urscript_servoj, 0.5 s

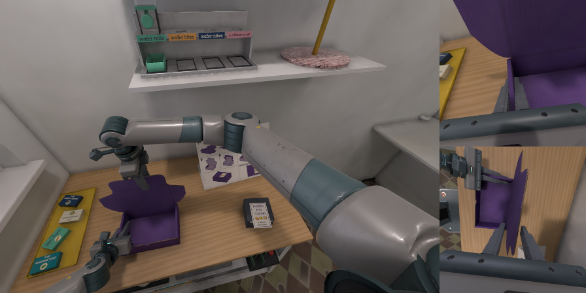R joints 78 -1 -85 81 71 -93 -3, 602 129 271, 10 -1 -99, 99 -11 11, 40. L joints 22 50 -72 105 -26 -48 90, 583 280 27, 82 -8 -56, -11 -99 -2, 9. Torso joints 907. Base. Camera 135 -22 819, 70 -22 -67, -30 -96 0
servoj([1.3593, -0.0224, -1.4761, 1.4154, 1.2370, -1.6306, -0.0471]) # right
rq_move(175) # right
servoj([0.3902, 0.8659, -1.2622, 1.8240, -0.4464, -0.8307, 1.5684]) # left
rq_move(237) # left
set_torso([0.907])
set_base([0.000, 0.000, 0.0000])

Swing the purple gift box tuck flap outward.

servoj([1.3599, -0.0244, -1.4759, 1.4083, 1.2380, -1.6305, -0.0521]) # right
rq_move(254) # right
servoj([0.3740, 0.8598, -1.2558, 1.8126, -0.4924, -0.8271, 1.5869]) # left
rq_move(255) # left
set_base([0.000, 0.000, 0.0003])
